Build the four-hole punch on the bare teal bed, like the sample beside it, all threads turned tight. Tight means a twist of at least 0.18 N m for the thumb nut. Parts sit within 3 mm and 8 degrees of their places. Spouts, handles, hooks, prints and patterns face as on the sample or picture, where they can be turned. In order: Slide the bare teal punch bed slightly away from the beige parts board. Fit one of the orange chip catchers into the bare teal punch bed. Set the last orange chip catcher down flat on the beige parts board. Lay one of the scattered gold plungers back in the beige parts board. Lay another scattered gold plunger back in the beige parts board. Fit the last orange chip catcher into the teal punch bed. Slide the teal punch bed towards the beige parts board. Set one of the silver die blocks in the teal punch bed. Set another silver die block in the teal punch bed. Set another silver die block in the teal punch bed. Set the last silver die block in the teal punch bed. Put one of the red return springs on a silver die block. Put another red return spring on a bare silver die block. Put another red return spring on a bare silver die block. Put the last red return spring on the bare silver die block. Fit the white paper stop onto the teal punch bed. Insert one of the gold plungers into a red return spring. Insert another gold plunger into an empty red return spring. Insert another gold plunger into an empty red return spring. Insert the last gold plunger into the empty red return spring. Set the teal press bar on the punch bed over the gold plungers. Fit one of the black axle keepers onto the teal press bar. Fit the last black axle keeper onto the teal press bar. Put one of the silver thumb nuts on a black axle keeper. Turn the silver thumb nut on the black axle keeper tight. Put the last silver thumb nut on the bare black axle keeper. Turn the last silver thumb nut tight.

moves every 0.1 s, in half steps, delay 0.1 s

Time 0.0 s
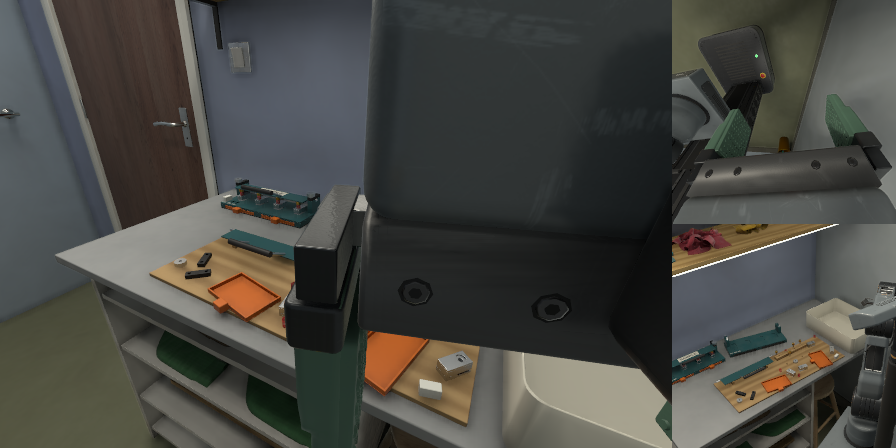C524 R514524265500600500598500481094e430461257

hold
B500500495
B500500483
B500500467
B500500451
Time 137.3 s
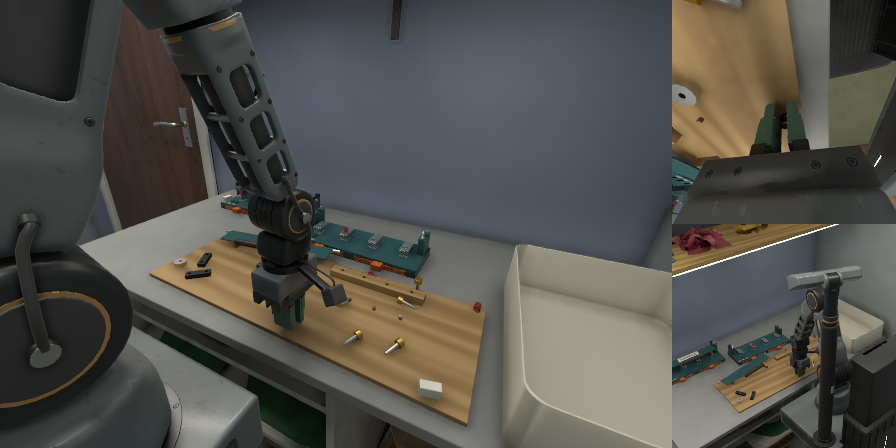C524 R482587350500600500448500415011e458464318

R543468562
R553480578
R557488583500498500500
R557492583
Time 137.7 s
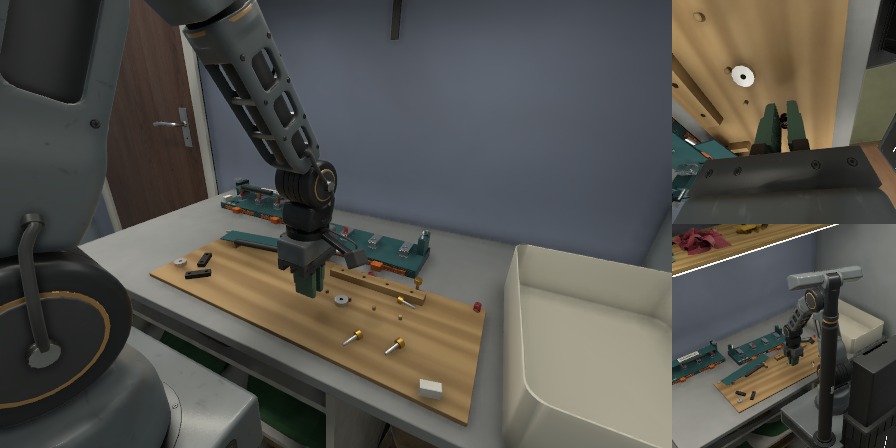C524 R492581364500600499448499415011e459465319

R556492585
R556494585
R555494582
R555494582
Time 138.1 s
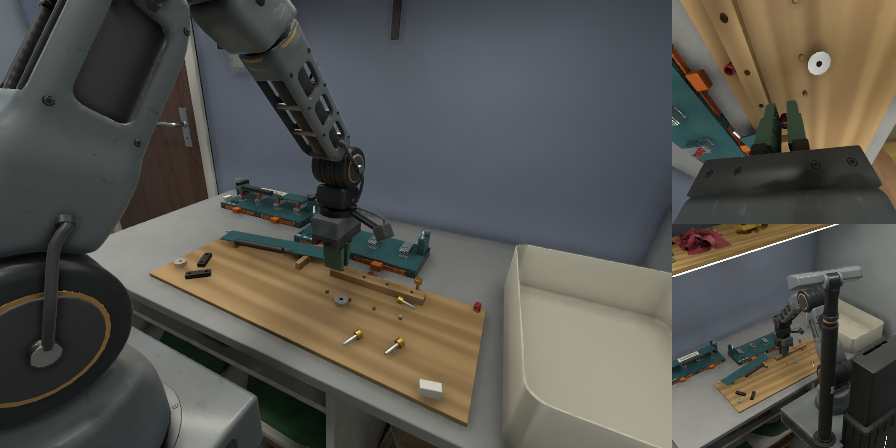C524 R504580382500600499449499414011e466471330

R555494582
R557494583
R557496583
R554498581
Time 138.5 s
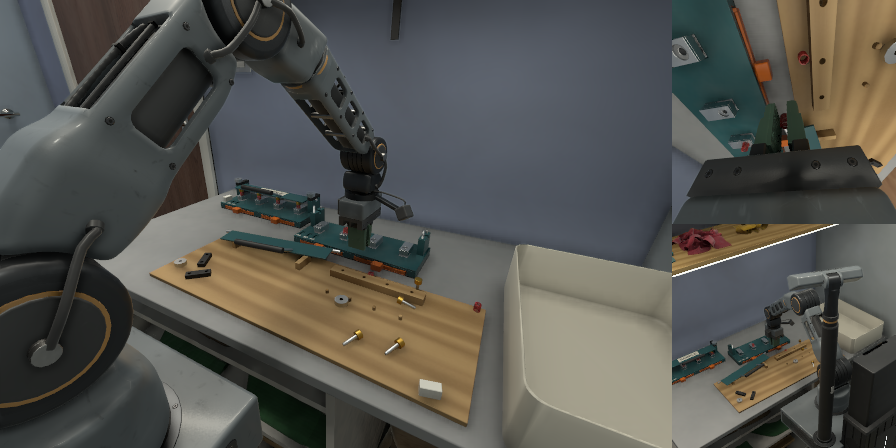C524 R516578400500600499449499414011e473481341

R552502577
R541510561
R527516539
R512512520
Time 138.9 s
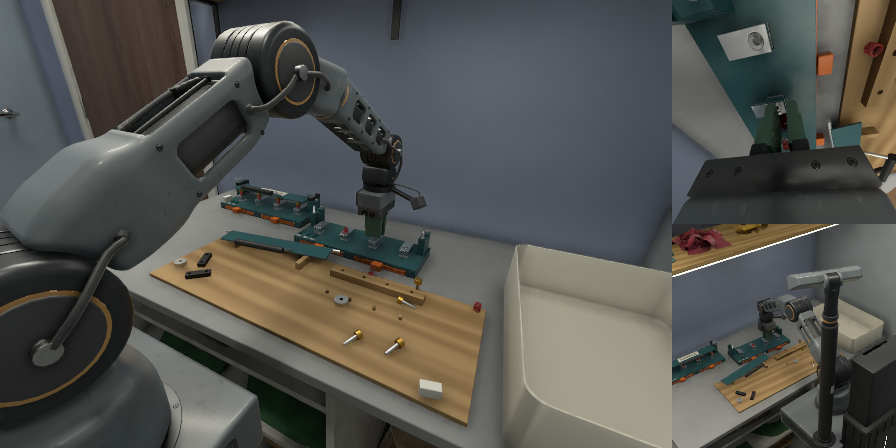C524 R526580414500600499449499414011e480496350

hold
hold
hold
R500502500
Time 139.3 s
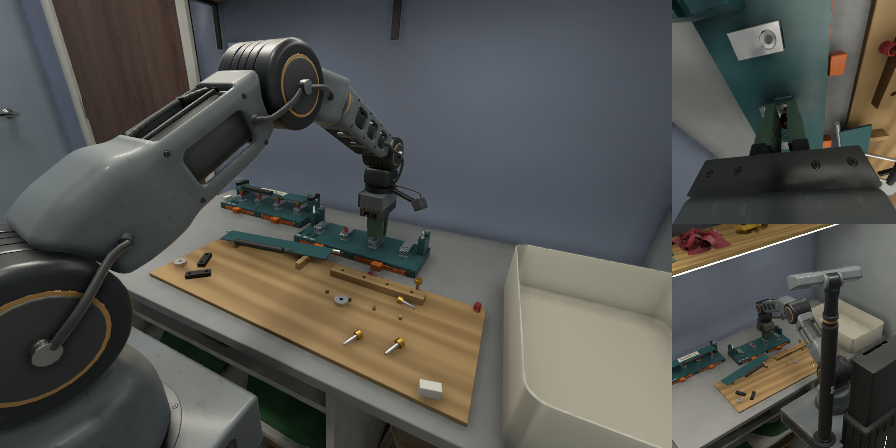C524 R527581416500600499449500414011e481499352

R501506498
R501508498
R500508500
R500508500
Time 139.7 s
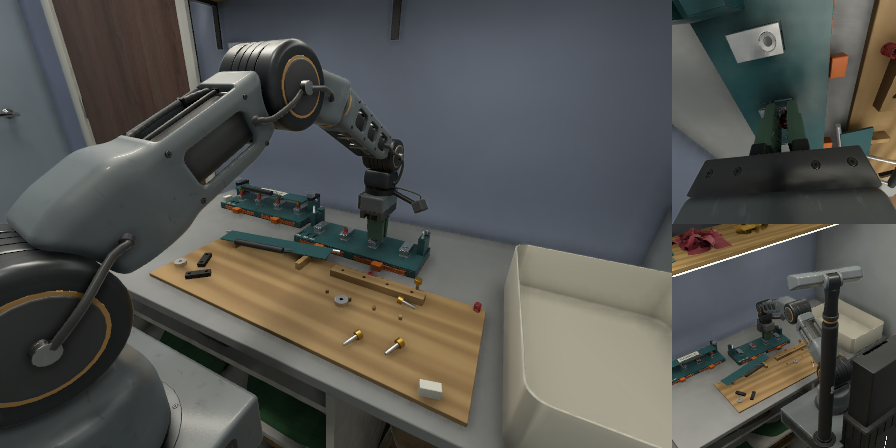C524 R527582416500600500448500414011e481499352

R500508500
R500508500
R500506500
R500504500
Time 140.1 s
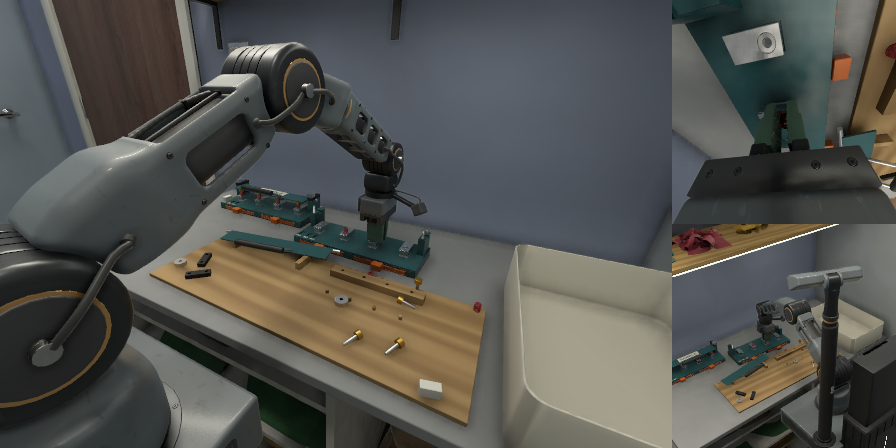C524 R527584416500600500449500414011e482500352

hold
hold
R500502500500500500507
hold
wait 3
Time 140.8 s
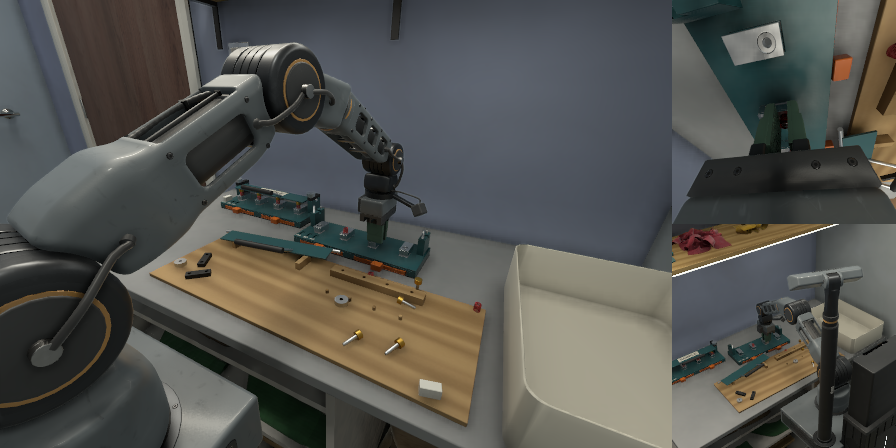C524 R527584416500600500449500414017e482500353

hold
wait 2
R501474498
R507450491500500500504
R527448460500502500500
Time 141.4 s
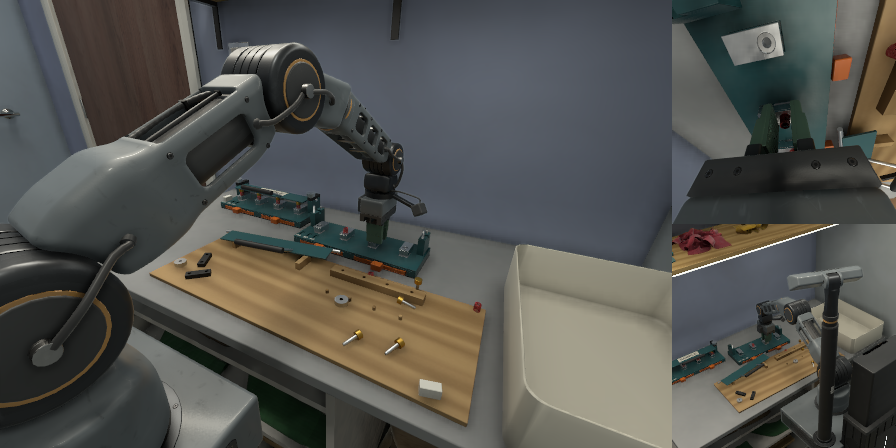C524 R527582416500600500449500414018e481499352

R549466429
R562486412
R563500410
R563506410
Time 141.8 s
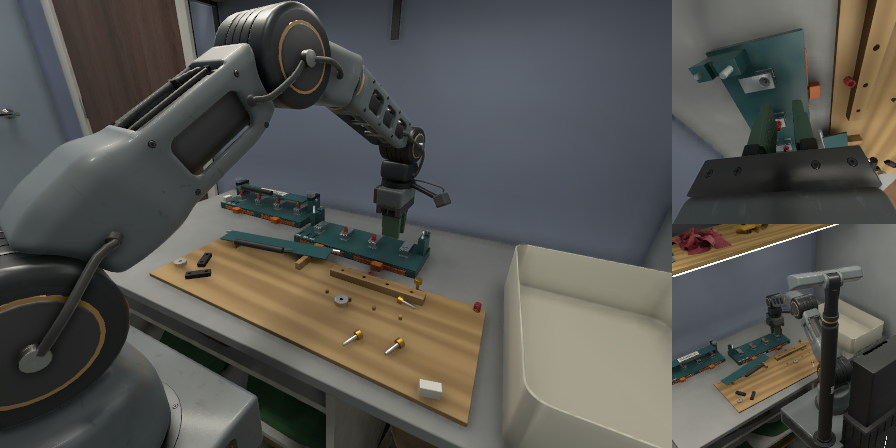C524 R536575403500600500448500415022e484492344

R565506408
R565506408
R563508407
R562508409
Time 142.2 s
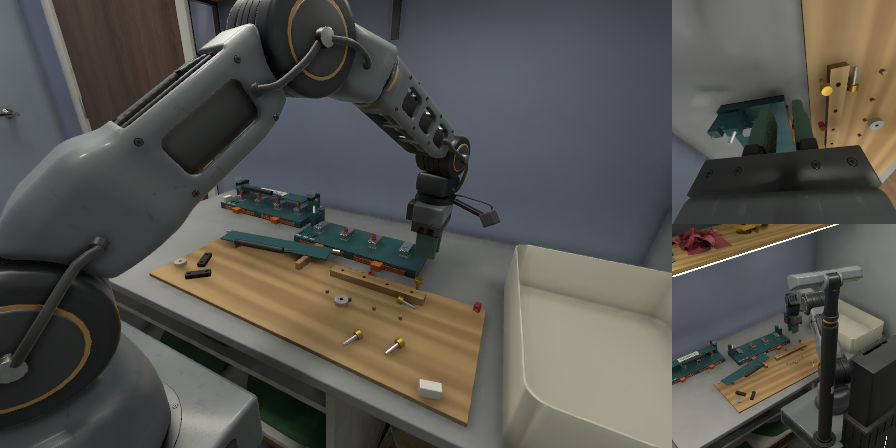C524 R550576383500600500448500415022e490489335

R561510413
R551516428
R535522449
R517516475
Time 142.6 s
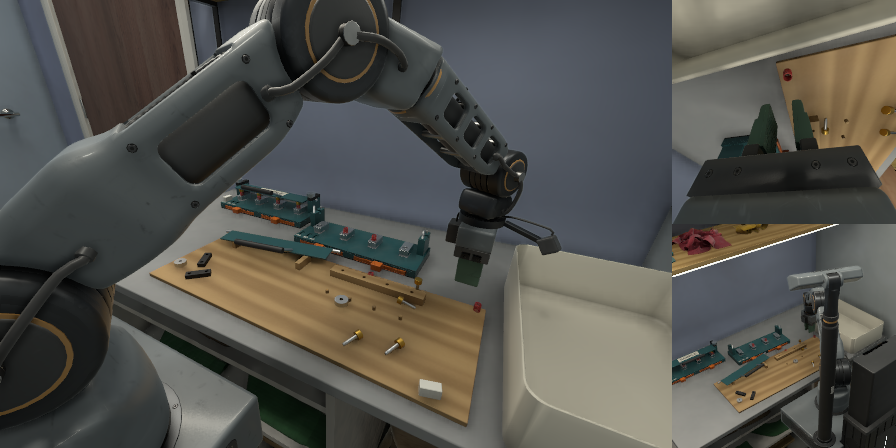C524 R563578364500600500448500415022e496490327

hold
R500500500
hold
R500504500
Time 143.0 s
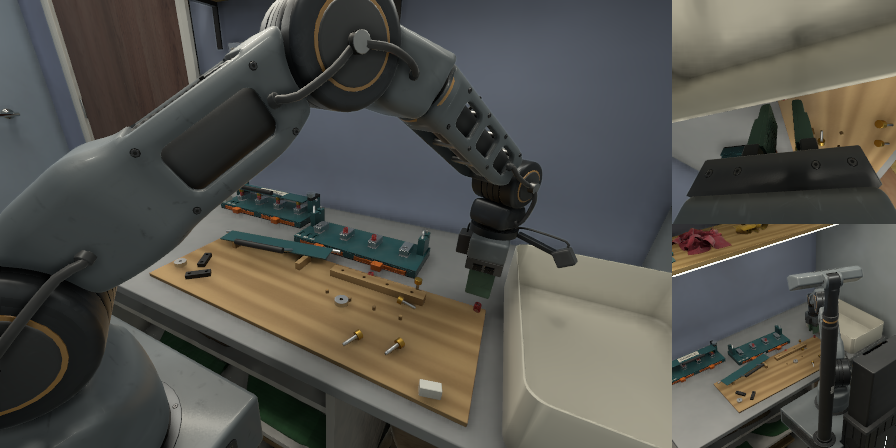C524 R565580361500600500448500415022e498492326

R500522500
R500542500
R500546500
R498538499
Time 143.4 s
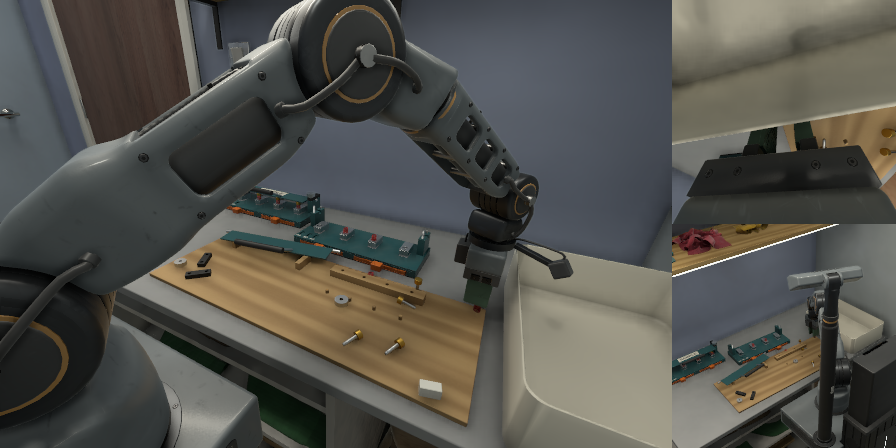C524 R565586361500600500448499415022e499494327

R498522499
hold
hold
R500500500500500500486
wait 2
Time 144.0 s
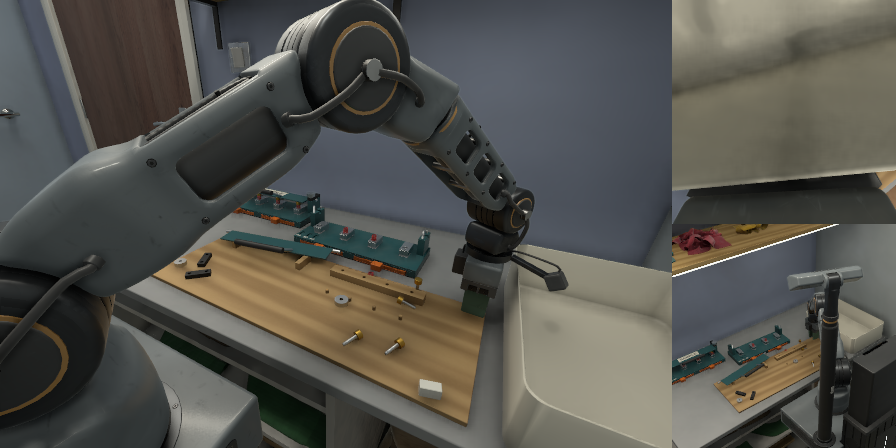C524 R565591361500600500448500415022e500496327

hold
hold
hold
hold
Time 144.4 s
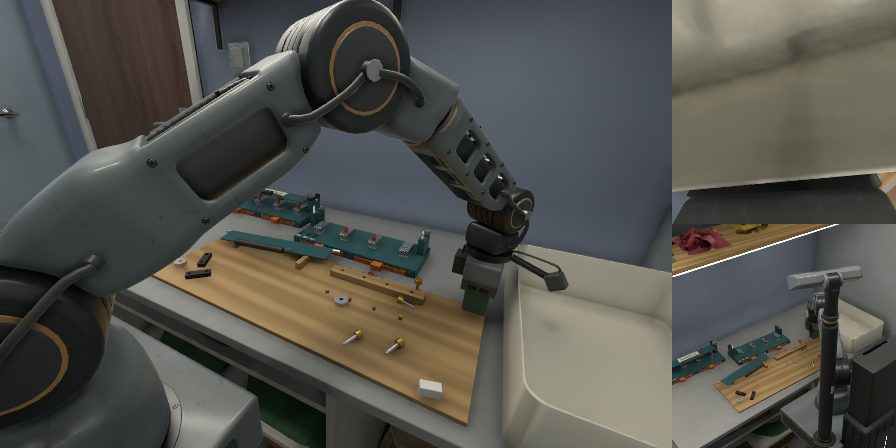C524 R565591361500600500448500415011e501496327

hold
R500476500
R499452504
R489434524
R477432545
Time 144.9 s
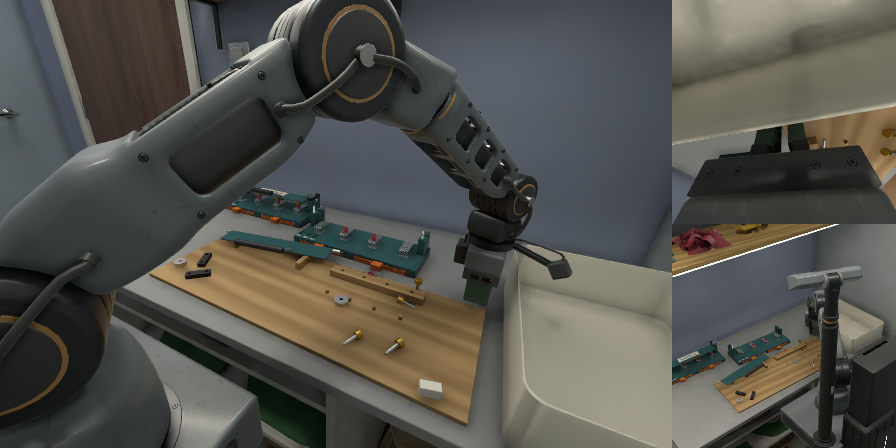C524 R564584362500600500448500415011e499494327

R464448568
R456470585
R454486594
R453490595
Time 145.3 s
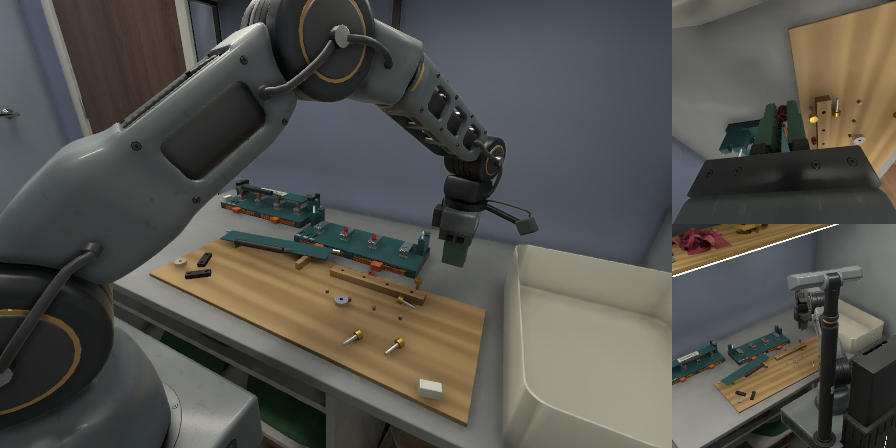C524 R557574377500600499448500415011e493490332

R451490594
R451494594
R454508591
R460522580
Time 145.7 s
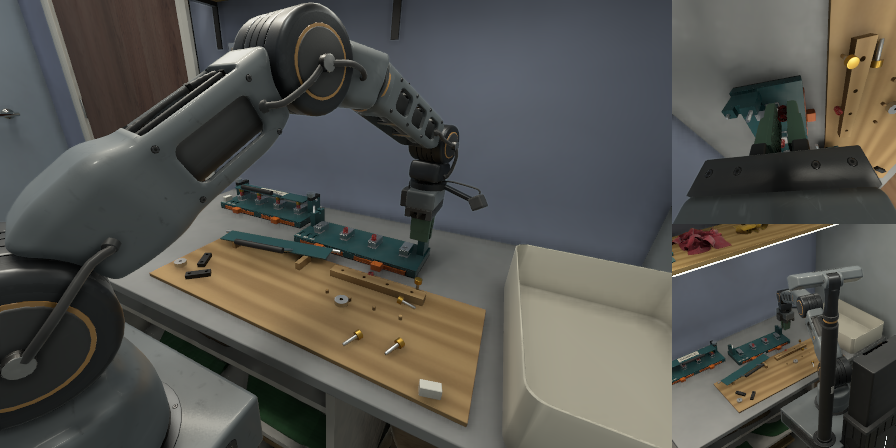C524 R546573398500600499448499415011e489494341

R476536550
R491544518
R499530502
hold
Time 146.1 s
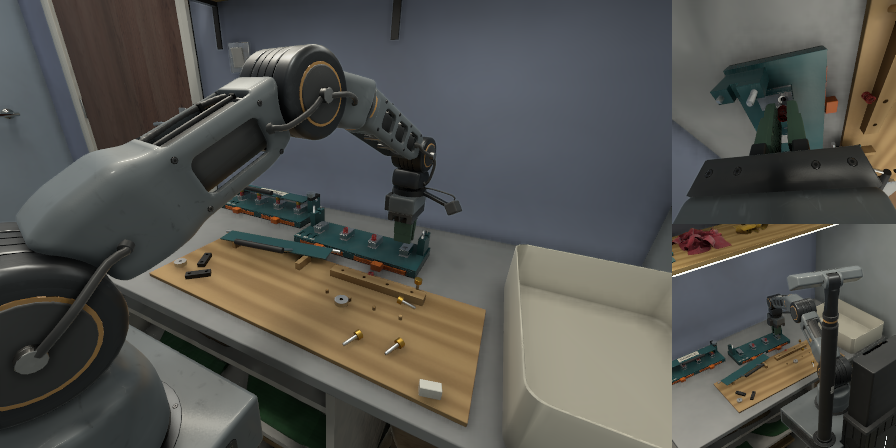C524 R541581407500600499448499415011e488501348

hold
hold
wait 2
R500504500
R500508500
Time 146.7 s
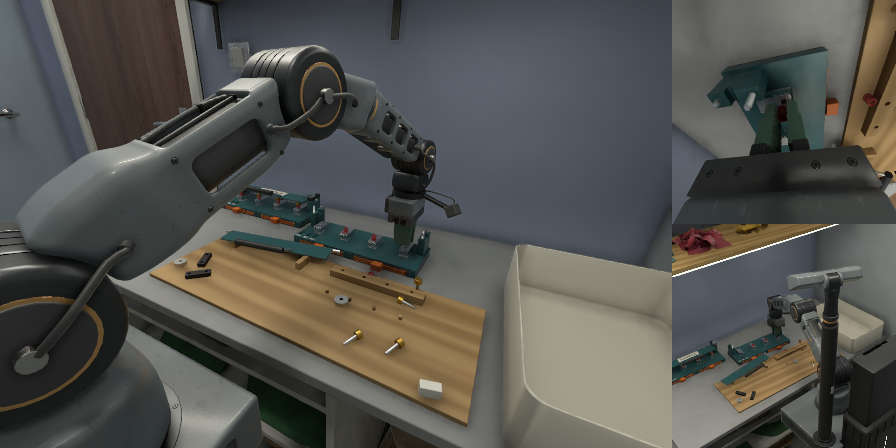C524 R541581407500600500448500415011e488501348

R500510500
R500508500
R500508500
R500508500
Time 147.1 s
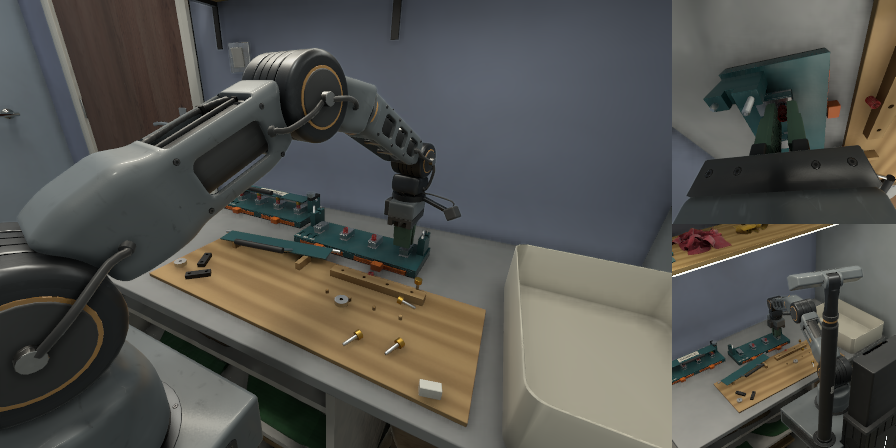C524 R541582407500600500448500415011e488502348

R500508500
R500508500
hold
hold
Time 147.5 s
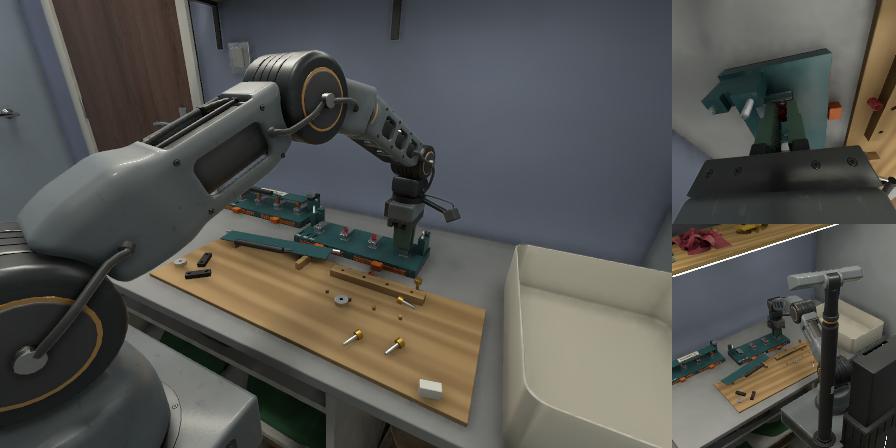C524 R541583407500600500448500415011e488502349

R500498500
R500490500
R500488500
hold
hold
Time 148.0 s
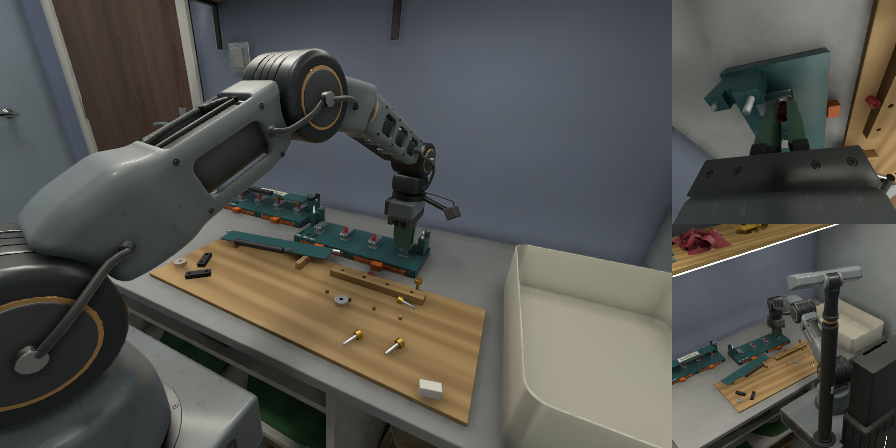C524 R541582407500600500448500415011e488502348

hold
R500502497
R500504497
R500504497
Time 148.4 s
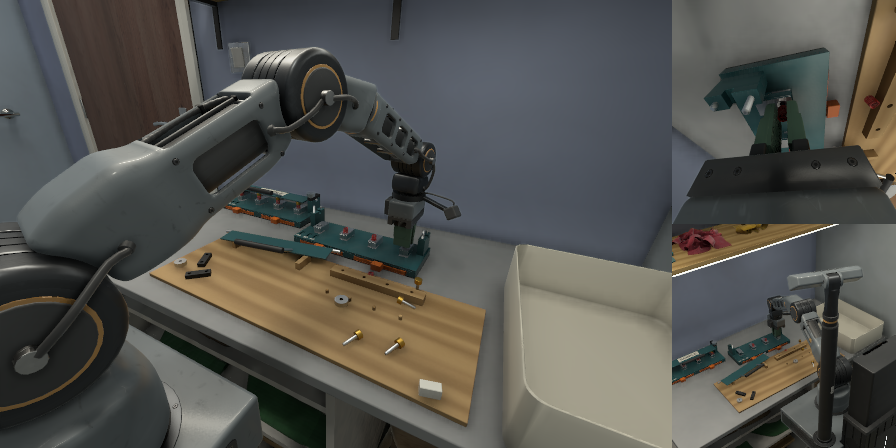C524 R541582407500600500448500415011e488502348

R501504498
R500506500
R500508500
R500508500
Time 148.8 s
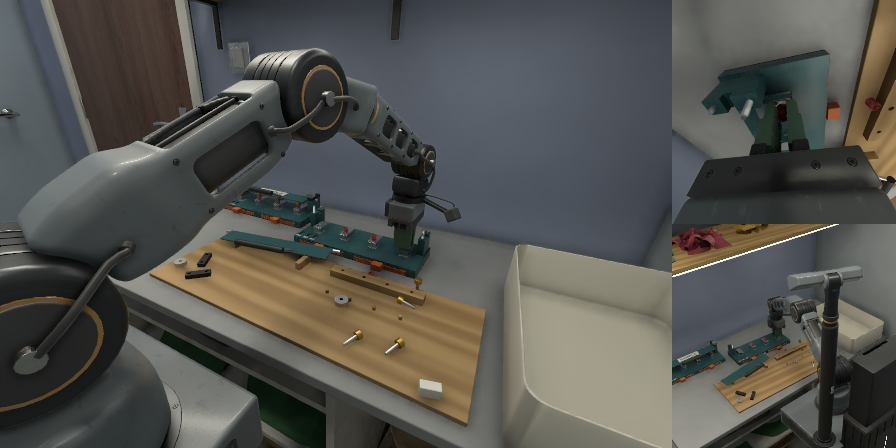C524 R541583407500600500448500415011e488502348

R500508500
R500510500
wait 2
R500498500
R498490499
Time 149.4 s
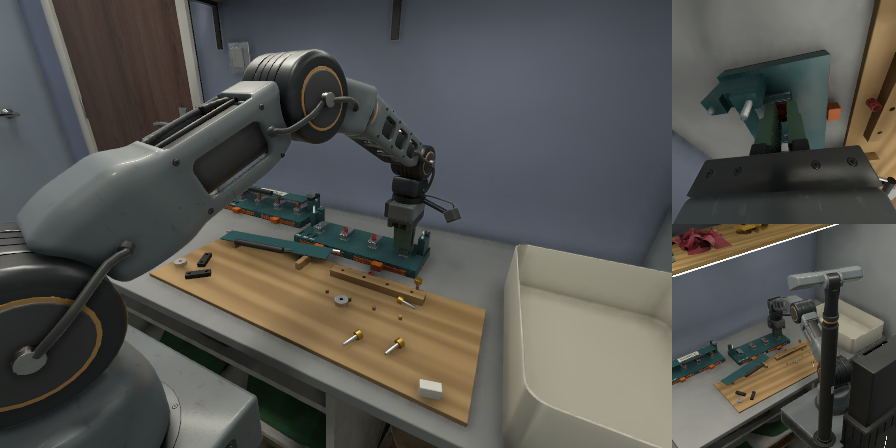C524 R541583407500600500448500415011e488502348

R500488500
hold
hold
hold
